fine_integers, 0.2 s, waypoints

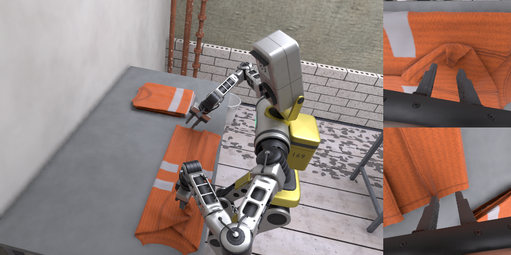R 404 -243 856, 47 0 -88, 88 0 47, 30. L 322 256 860, 5 -6 -100, 21 98 -5, 36. Base. Camera 252 906 1778, 10 -77 -63, -97 -20 10
40420,-24283,85603,19492,19527,4891,3042,32219,25630,85967,3244,30686,-893,3576,0,0,0

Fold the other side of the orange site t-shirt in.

41356,-24236,85671,20334,20371,3577,2642,33259,25361,85964,5408,30742,-1579,3176,-4,-9,-1
